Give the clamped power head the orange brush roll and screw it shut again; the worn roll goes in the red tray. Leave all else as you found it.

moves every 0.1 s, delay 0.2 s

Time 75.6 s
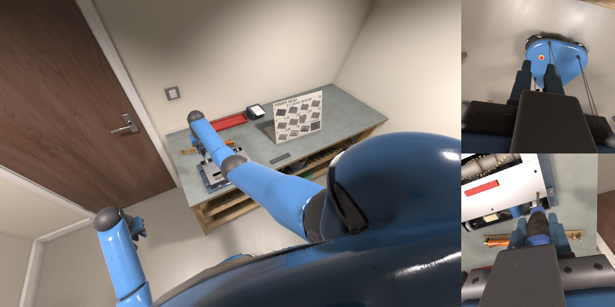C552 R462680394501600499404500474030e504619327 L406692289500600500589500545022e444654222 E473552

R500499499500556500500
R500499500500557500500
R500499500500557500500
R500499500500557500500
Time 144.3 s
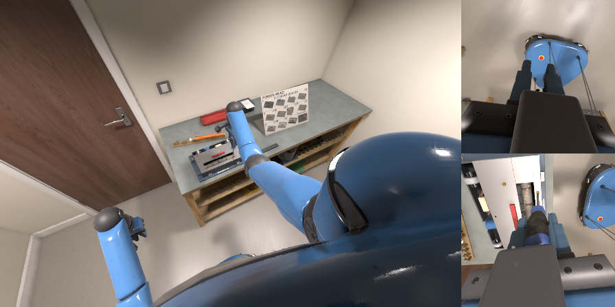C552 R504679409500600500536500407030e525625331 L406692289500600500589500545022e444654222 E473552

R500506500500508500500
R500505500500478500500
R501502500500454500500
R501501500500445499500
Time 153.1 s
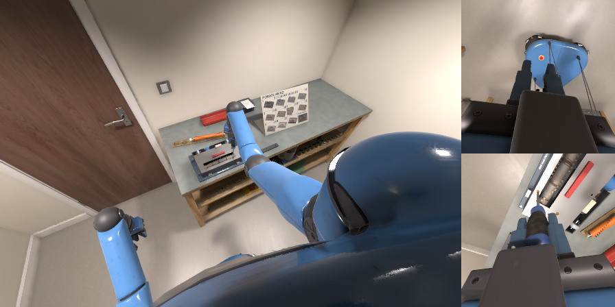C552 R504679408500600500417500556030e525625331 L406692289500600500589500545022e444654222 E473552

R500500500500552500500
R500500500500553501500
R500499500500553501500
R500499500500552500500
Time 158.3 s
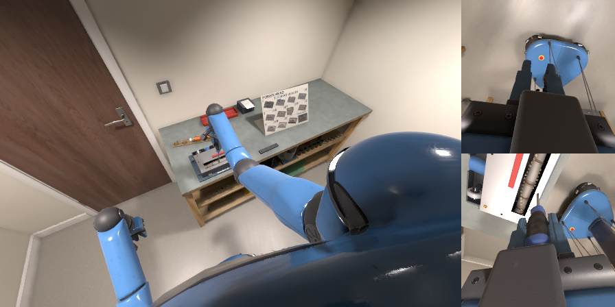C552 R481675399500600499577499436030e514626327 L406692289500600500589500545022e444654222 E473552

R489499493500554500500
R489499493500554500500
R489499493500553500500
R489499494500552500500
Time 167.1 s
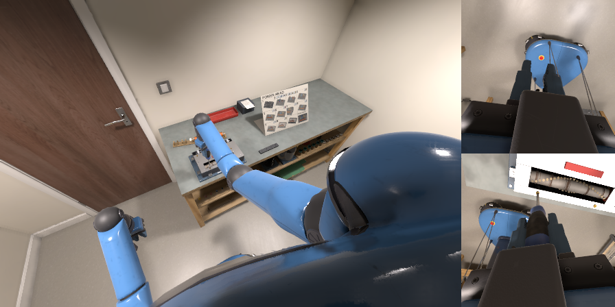C552 R468681391500600500546500589030e509627322 L406692289500600500589500545022e444654222 E473552

R500502500500443500500
R500502500500443500500
R500502499501443500500
R500502499501443500500
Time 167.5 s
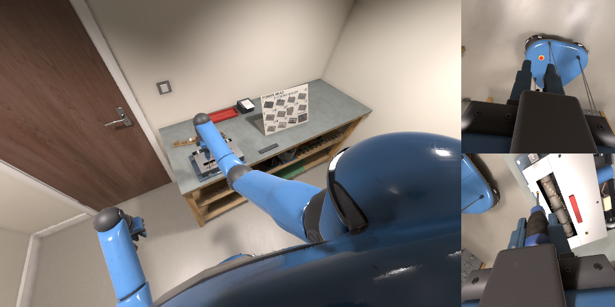C552 R468681391499600500461500592030e509627322 L406692289500600500589500545022e444654222 E473552

R500502500500443500500
R500502500500443500500
R501502500500443500500
R501502500500447500500
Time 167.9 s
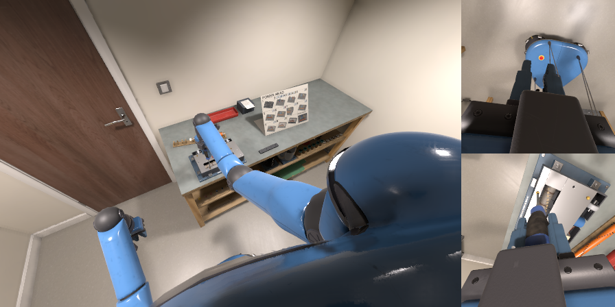C552 R468681391500600500405500530030e509627322 L406692290500600501589500545022e444654222 E473552

R500502500500468500500
R500502500500489500500
hold
hold
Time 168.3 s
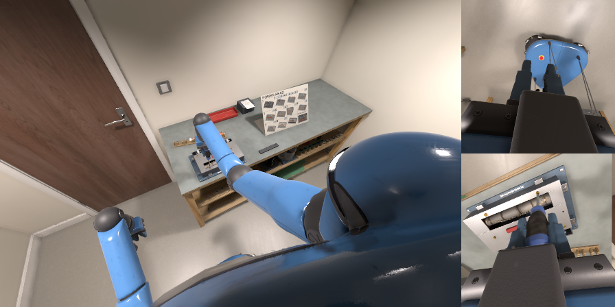C552 R468681390500600500405500470030e509627322 L406692289500600500589500545022e444654222 E473552

R500498500
R500494500500504500500
R500494500500524500500
R500496500500546500500
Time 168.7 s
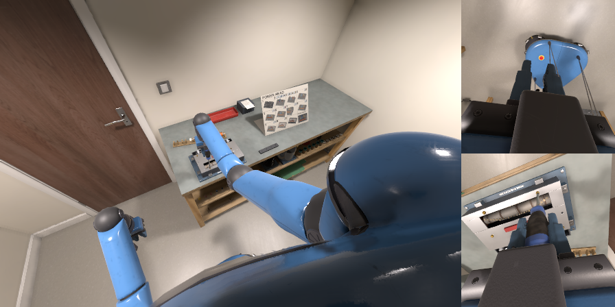C552 R468680390500600499405500470030e509628322 L406692289500600500589500545022e444654222 E473552

R500499499500556500500
R500499500500557500500
R499499500500556500500
R499499500500557500500
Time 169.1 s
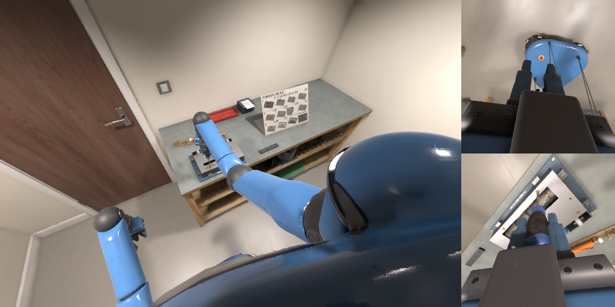C552 R468679390500600500407500537030e509627322 L406692289500600500589500545022e444654222 E473552

R500500500500557500500
R500500500500557500500
R500500500500557500500
R500499500500557500500
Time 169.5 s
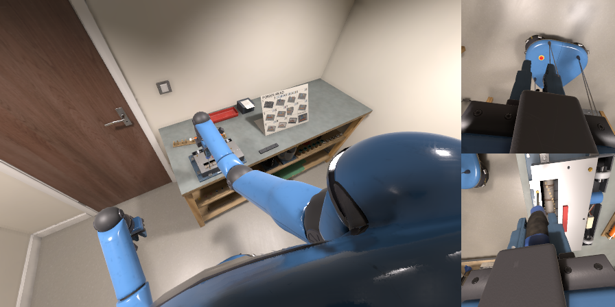C552 R468679390500600500467500595030e509627322 L406692289500600500589500545022e444654222 E473552

R501499501500557501500
R501499501500557501500
R501500500500557500500
R500499500500557500500
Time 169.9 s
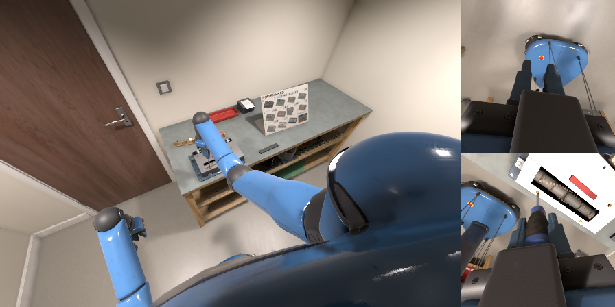C552 R468679391500600500551500586030e509627322 L406692289500600500589500545022e444654222 E473552

R500499500500557500500
R500499500500556500500
R501500499500556500500
R501499499500557501500
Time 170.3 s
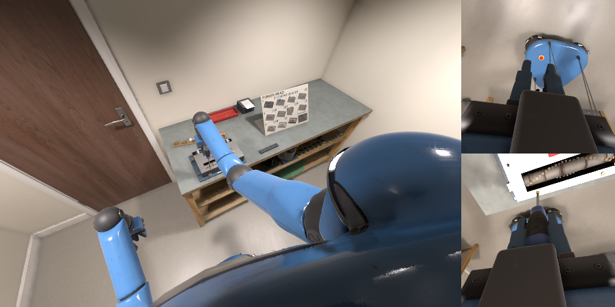C552 R468679391500600500599499516030e509627322 L406692289500600500589500545022e444654222 E473552

R501499499500557501500
R501500500500557500500
R500500499500557500500
R500500499500553500500
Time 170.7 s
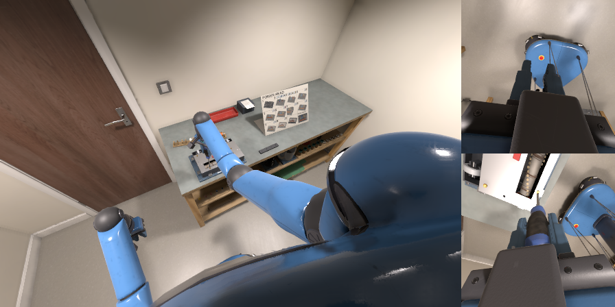C552 R469679391500600500576500435030e509627322 L406692289500600500589500545022e444654222 E473552

R500503499500533500500
R500506500500508500500
R500505500500478500500
R500501500500454500500
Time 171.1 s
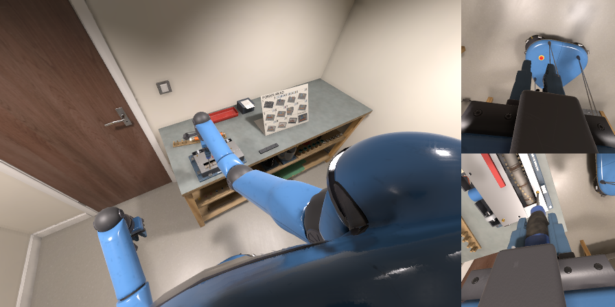C552 R469680390501600500525500403030e509627322 L406692289500600500589500545022e444654222 E473552

R500501500500444500500
R500501501500443500500
R500501501500443500500
R500501500500443500500
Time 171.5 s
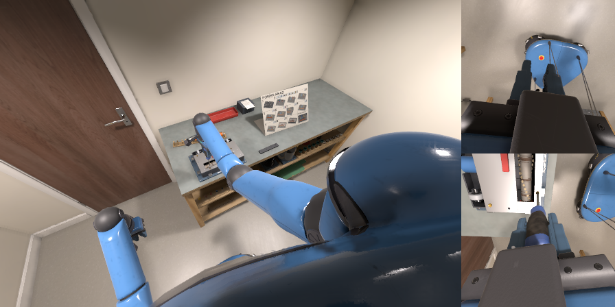C552 R468681391501600500580500440030e509627322 L406692289500600500589500545022e444654222 E473552

R499501500500443500500
R499501500500443500500
R500501500500443500500
R500501500500443500500
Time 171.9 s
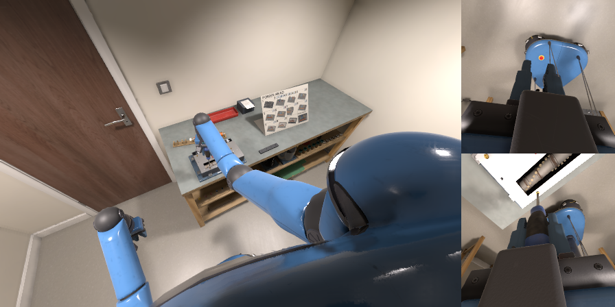C552 R468681391500600500597500522030e509627322 L406692289500600500589500545022e444654222 E473552

R500502500500443500500
R500502499500443500500
R500502499501443500500
R500502499501443500500
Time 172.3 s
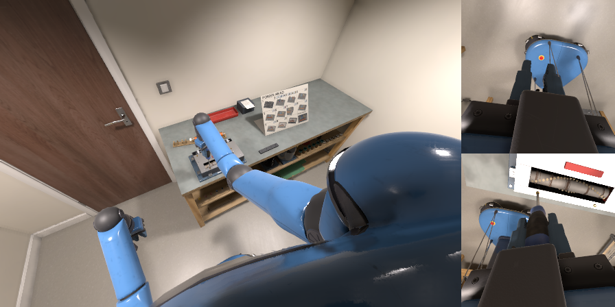C552 R468681391500600500546500589030e509627322 L406692289500600500589500545022e444654222 E473552

R500502500500443500500
R500502500500443500500
R500502500500443500500
R500502500500443500500
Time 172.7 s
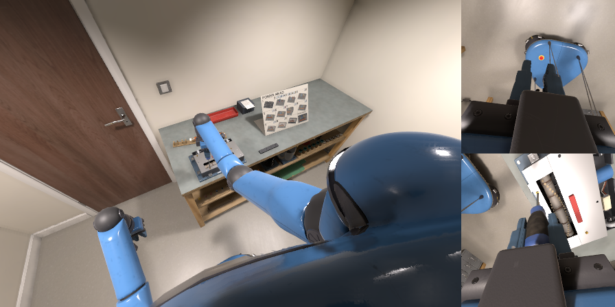C552 R468680391500600500462500592030e509628322 L406692290500600501589500545022e444654222 E473552

R500502500500443500500
R501502500500443500500
R501502500500443500500
R501502500500447500500
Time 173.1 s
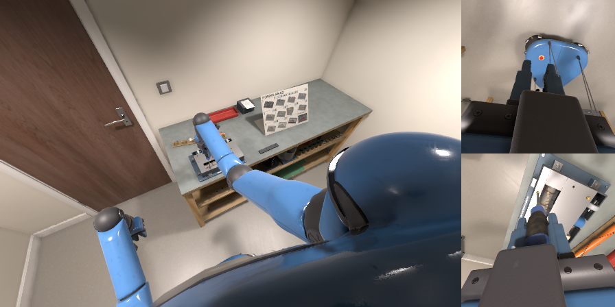C552 R468680390500600499405500530030e509627322 L406692289500600500589500545022e444654222 E473552

R501502500500467500500
hold
R500502500
R500502500500500500500
